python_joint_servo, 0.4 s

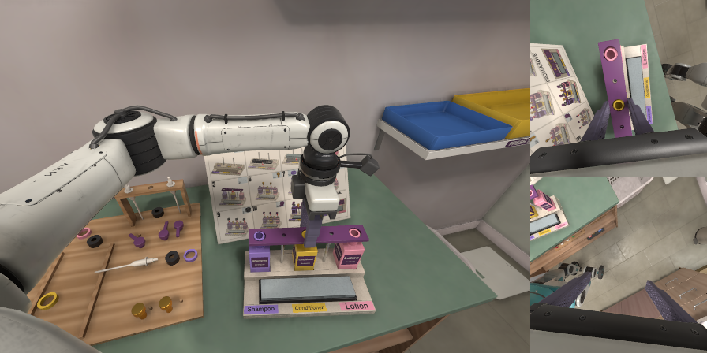R joints 17 117 10 112 -55 104 -156, 297 -412 387, 0 0 -100, 0 -100 0, 128. L joints 86 26 -85 90 86 -93 3, 487 95 156, 1 0 -100, -88 -47 -1, 41. Torso joints 395. Base. Head 26 38. Camera 148 38 577, 71 34 -62, 44 -90 0
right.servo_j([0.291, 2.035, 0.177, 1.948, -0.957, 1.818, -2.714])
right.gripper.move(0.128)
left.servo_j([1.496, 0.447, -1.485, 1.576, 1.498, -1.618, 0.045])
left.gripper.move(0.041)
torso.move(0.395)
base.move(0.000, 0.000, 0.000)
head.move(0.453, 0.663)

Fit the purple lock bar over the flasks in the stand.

right.servo_j([0.290, 2.037, 0.179, 1.945, -0.954, 1.819, -2.715])
left.servo_j([1.483, 0.448, -1.491, 1.576, 1.486, -1.605, 0.044])
left.gripper.move(0.027)
torso.move(0.393)
